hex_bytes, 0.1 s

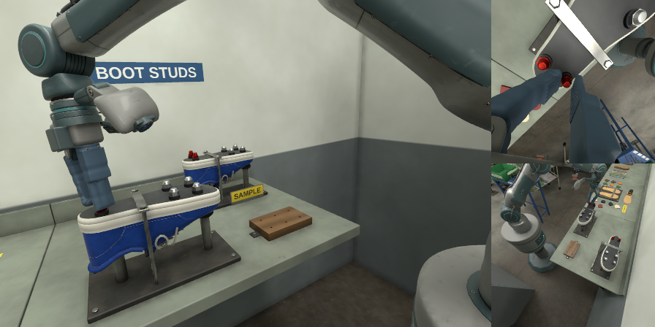R -264 156 410, 11 99 -8, 84 -14 -53, 20. Camera 353, -2 25 97, 100 7 0

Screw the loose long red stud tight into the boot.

80D7ED82581882470EC6E
